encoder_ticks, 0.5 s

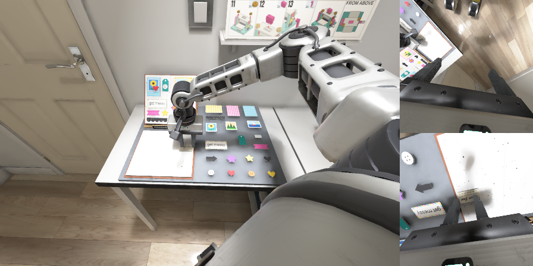R joints 93 47 -115 102 -93 67 -88, 435 -220 846, 0 0 -100, 60 80 0, 31. L joints 144 26 -112 89 -43 97 -124, 389 111 1228, 0 0 -100, 0 100 0, 110. Torso joints 413. Base. Head -35 46. Camera 106 -46 1287, 57 -40 -72, -57 -82 0
3104,2577,737,3206,987,2810,1050,31,3689,2346,771,3055,1558,3156,634,110,413,0,0,2048,1651,2573

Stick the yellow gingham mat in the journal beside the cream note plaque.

3117,2751,738,3176,1004,2825,844,78,3688,2346,771,3055,1558,3156,634,110,413,0,0,2048,1651,2573
